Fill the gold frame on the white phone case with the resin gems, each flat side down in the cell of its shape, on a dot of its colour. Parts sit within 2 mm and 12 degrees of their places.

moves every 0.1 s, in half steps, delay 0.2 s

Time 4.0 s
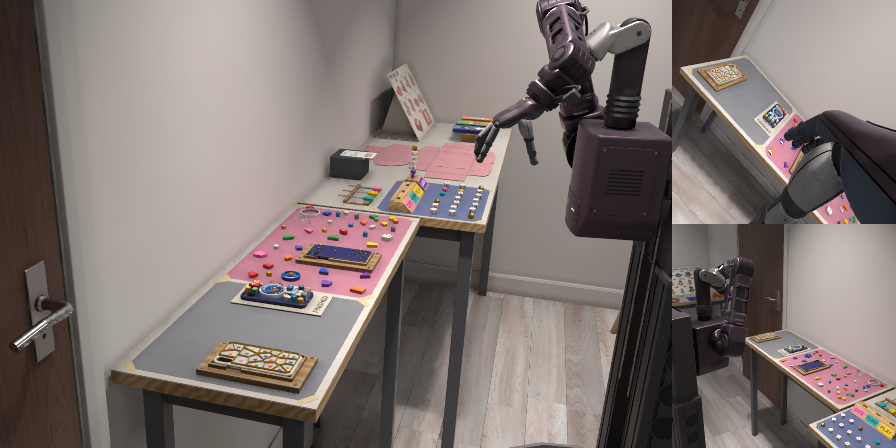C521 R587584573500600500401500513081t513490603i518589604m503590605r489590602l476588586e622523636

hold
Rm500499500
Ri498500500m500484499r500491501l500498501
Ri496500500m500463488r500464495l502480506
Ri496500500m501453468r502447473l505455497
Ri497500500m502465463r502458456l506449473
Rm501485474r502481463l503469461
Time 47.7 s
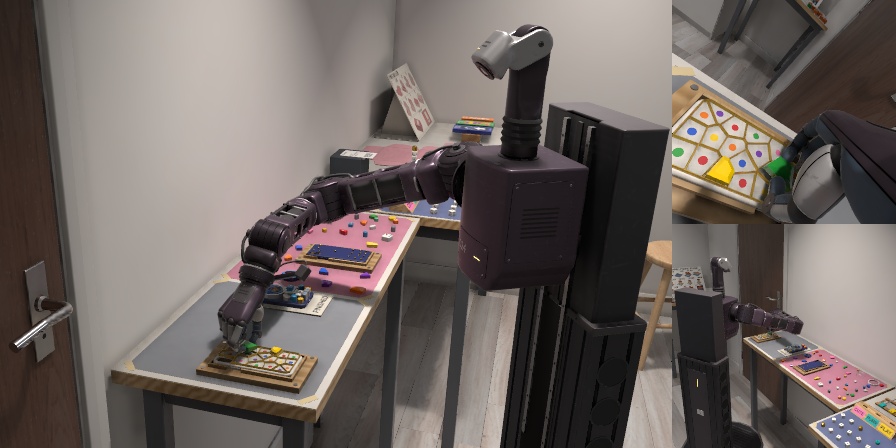C521 R468663529500600500452500412009t515523591i515553592m506537560r492534554l482533549e503620612

R500510498502498500500
R500510498
R502504498500498500500
hold
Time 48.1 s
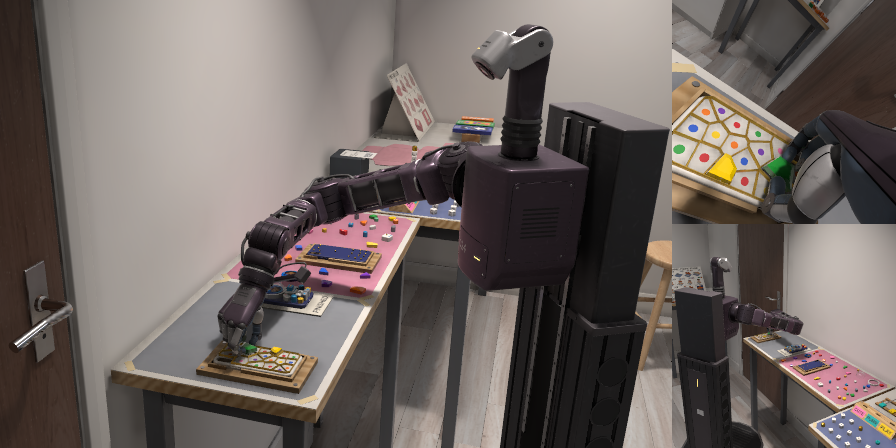C521 R468665529500600500452500412009t515523591i515553592m506537560r492534554l482533549e503620612

R502500498
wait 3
Ri500499500
Ri500499500
Rt500498500i500502500
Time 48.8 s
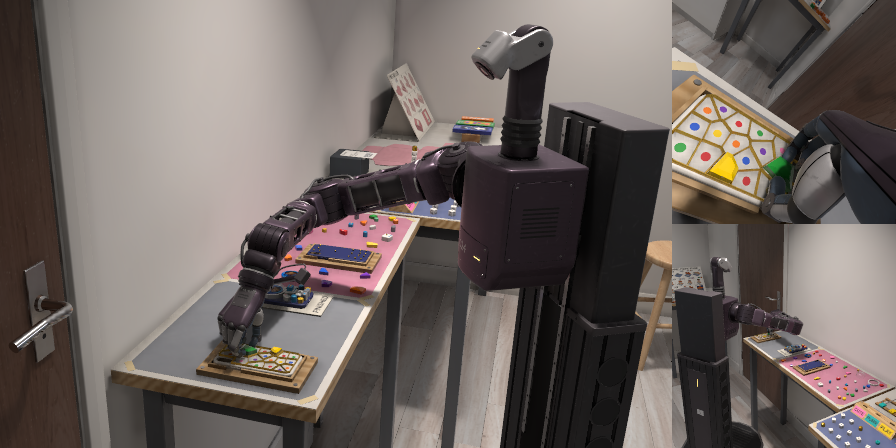C521 R468665529500600500453500412009t515523591i515553592m506537560r492534554l482533549e504621612

Rt500495500i500504499
Ri500504500
Rt499499500i499504500m500500501r500500501
Rm500500502l500500501
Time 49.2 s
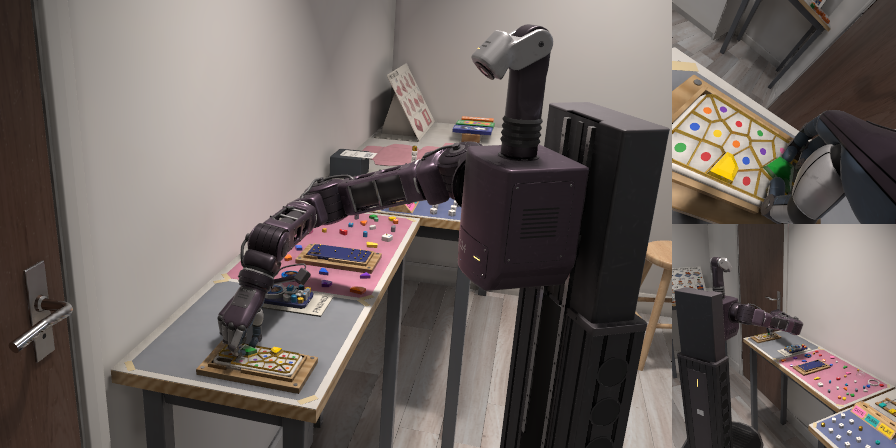C521 R468665529500600500453500412014t515520591i515555591m506537560r492534554l482533549e504621612

hold
R502490500t500501500m500500502r500500501
R502472500
R504458513
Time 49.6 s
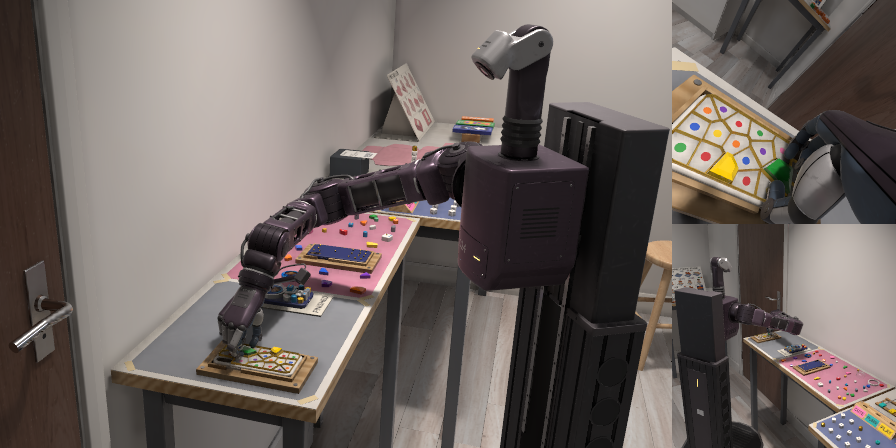C521 R468665529500600500453500412015t514520591i514559592m506537562r492534555l482533549e503620612

R507452536
R513456568
R517466599
R521476620
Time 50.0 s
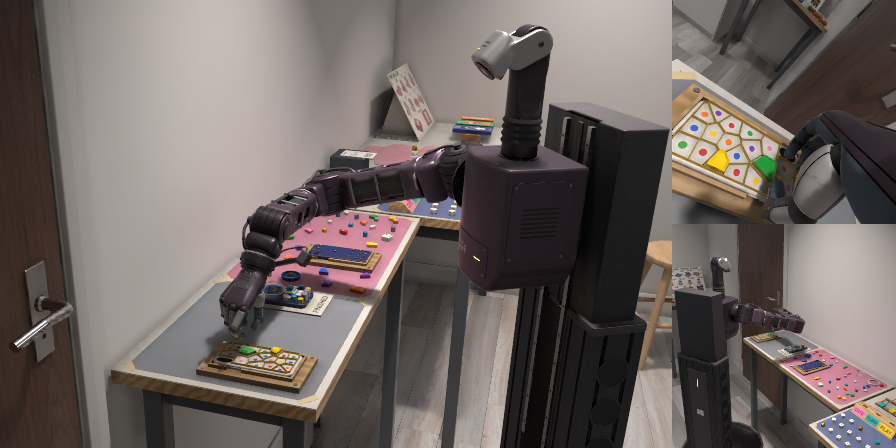C521 R469656537500600500453500412015t514520591i514559592m506537562r492534555l482533550e505616619

R521478629
R520478633500498500500
R520478635
R522478635
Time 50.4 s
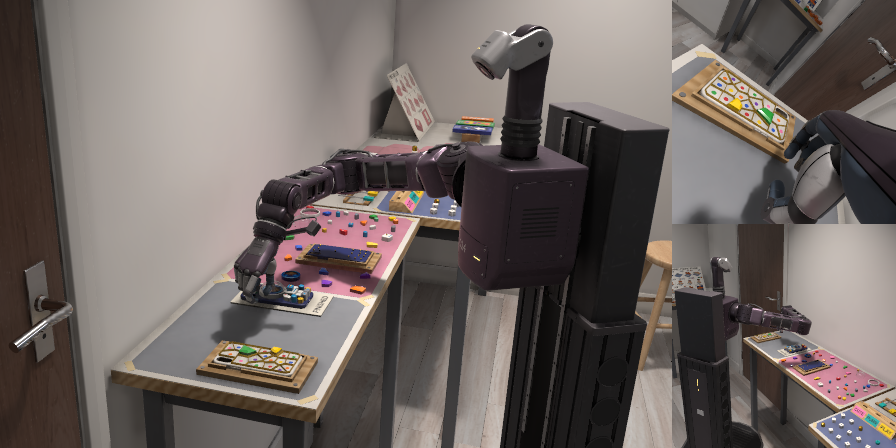C521 R473651563500600500453499412015t514520591i514559592m506537562r492534555l482533550e520609640

R522480633
R520478633
R520478633
R518478632
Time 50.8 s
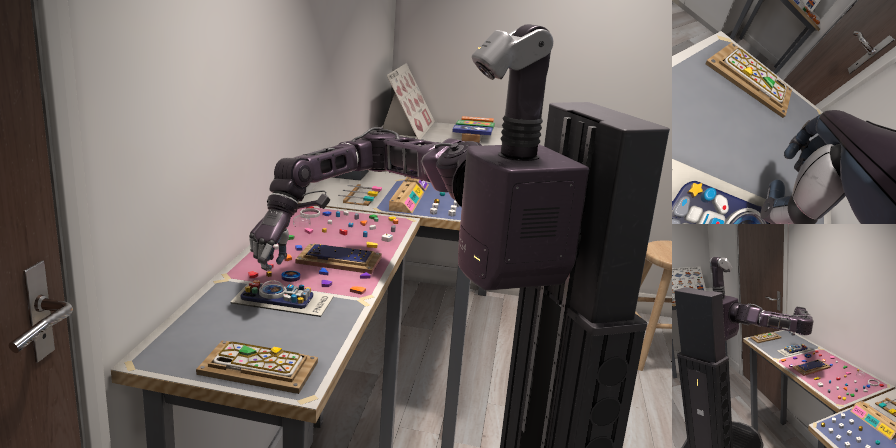C521 R477647591500600499453499412015t514520591i514559592m506537562r492534555l482533550e539599654

R518478632
R520480624
R518482616e543482511
R514484593
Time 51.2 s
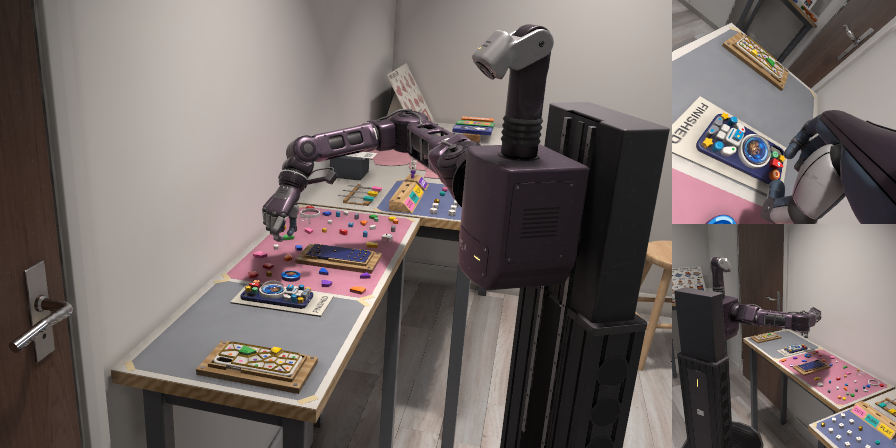C521 R481642619500600499453499412015t514520591i514559592m506537562r492534555l482533550e553590659

R510488563
R505494534
hold
R500500500
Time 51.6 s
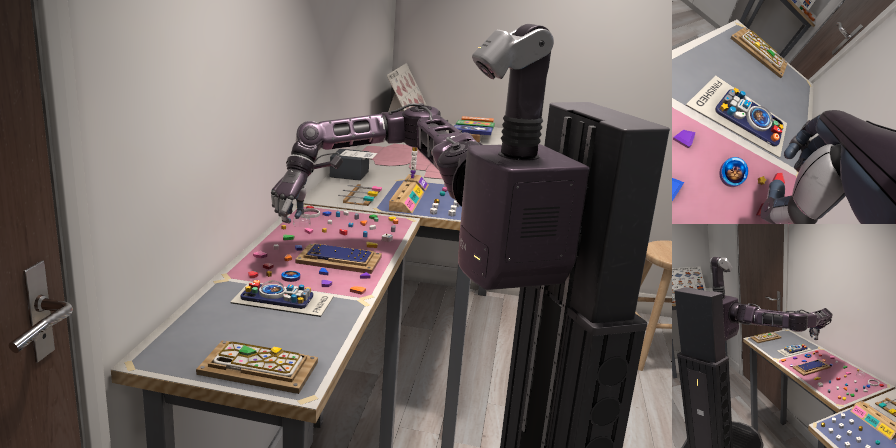C521 R484640634500600499454499411015t514520591i514559592m506537562r492534555l482533550e558588659

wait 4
R498500498
hold
hold
hold
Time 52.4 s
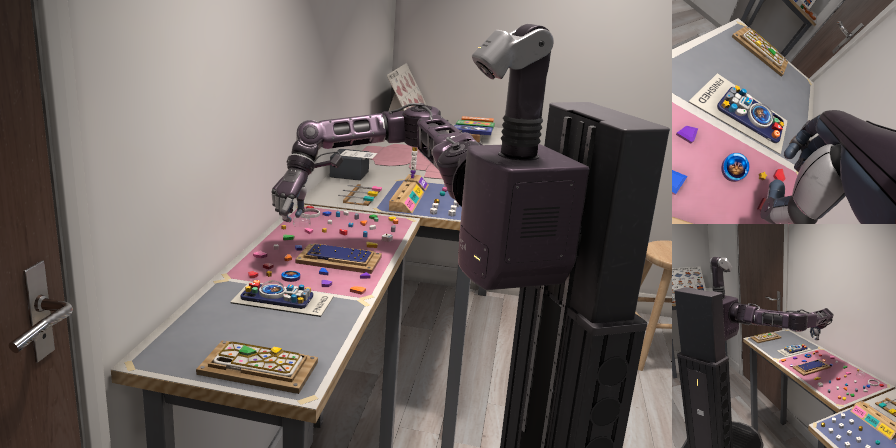C521 R484640635500600500453500411015t514520591i514559592m506537562r492534555l482533550e557588659

R498502508502506500500t500496500i500504500
R498506522502516500500
R495514544500532500500
R494520562500546500500
R493524576500556500500
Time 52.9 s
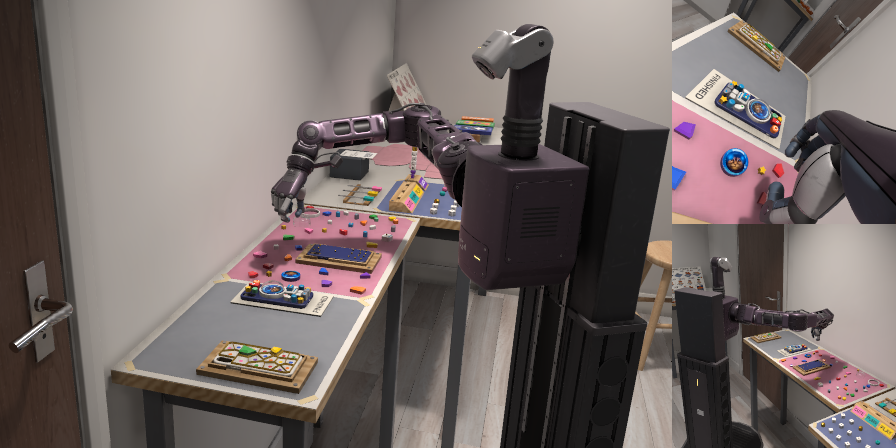C521 R483641638500600500447500415020t514517591i514562592m506537562r492534555l482533550e559588660

R492526582500562500500
R491526584502562500500
R491528586502562500500
R491528586502562500500
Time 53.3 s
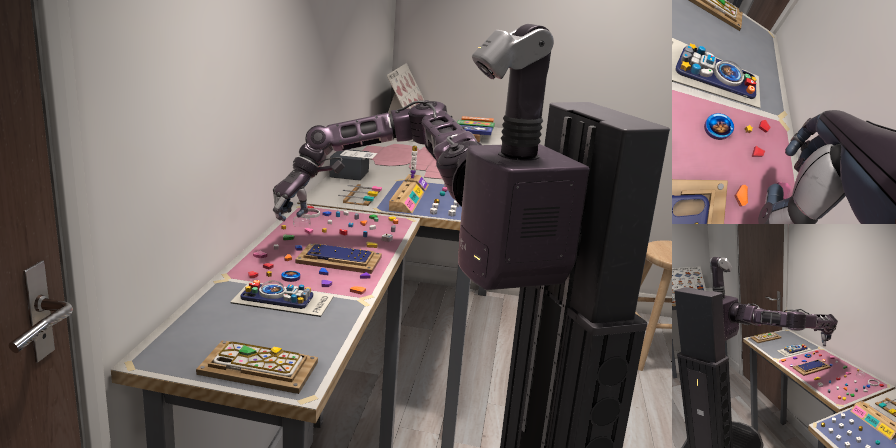C521 R481646655500600500417500444021t514516591i514563592m506537562r492534555l482533550e563586660

R489526586502562500500
R489528584502562500500
R491530578502560500500
R493540564502550500500
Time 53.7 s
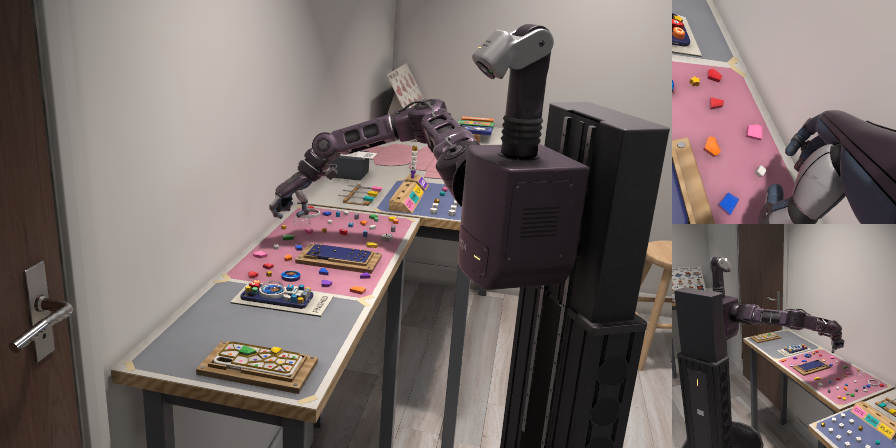C521 R479652673500600500401500485021t514516591i514563592m506537562r492534555l482533550e561585660

R495546548500536500500
R495544525500520500500
R496532509502510500500
R500518500
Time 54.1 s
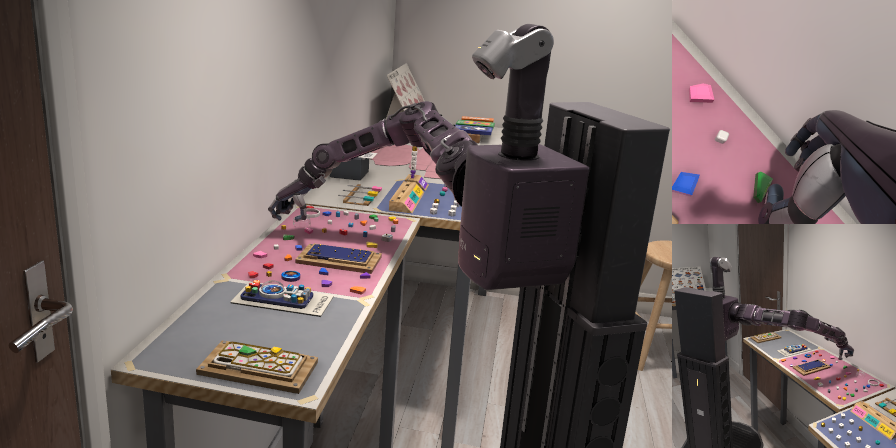C521 R478659685500600500401500516021t514516591i514563592m506537562r492534555l482533550e557588659

R501506496
hold
hold
R501520496
